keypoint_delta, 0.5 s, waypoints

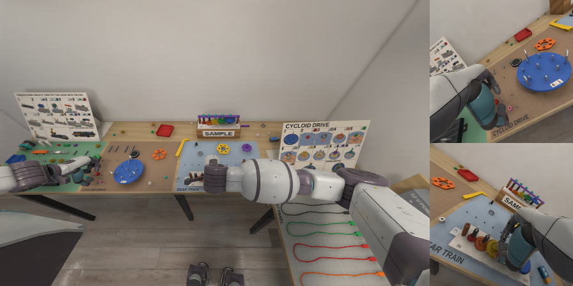R -19 647 347, 0 100 7, 0 -7 100, 0, tips 25 42 133, 27 71 136, 9 55 82. L -594 645 333, -1 100 0, 0 0 -100, 16, tips 24 -33 134, 26 -84 135, 8 -54 93. Base. Head 9 50. Camera 710, 0 76 64, 100 0 0

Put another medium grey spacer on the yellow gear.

R500526500500500504500501495t501503499i501496498m500500500 L500500500500500496500500505t500501500i500500500m500500500 B500500500
